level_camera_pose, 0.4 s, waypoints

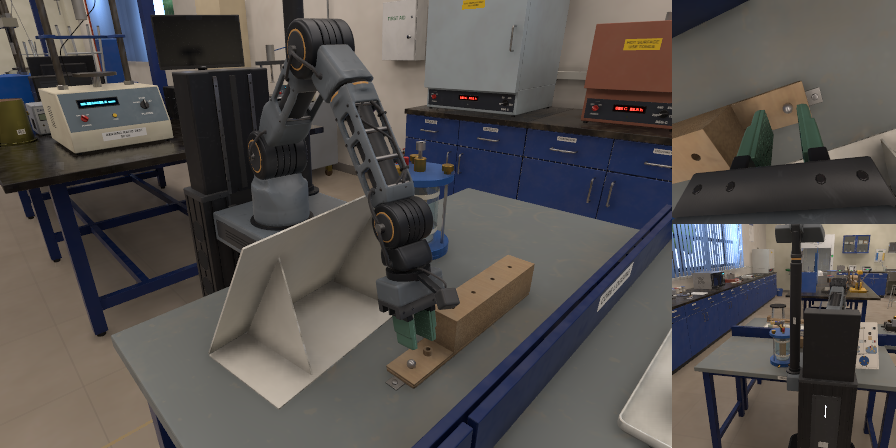R 119 434 553, 13 97 -20, -84 0 -54, 29. Base. Camera 1334, -1 39 92, 100 3 0
R530609388513597480416500446029 B500500500

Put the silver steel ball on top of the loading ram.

R530621386513597479416500446029
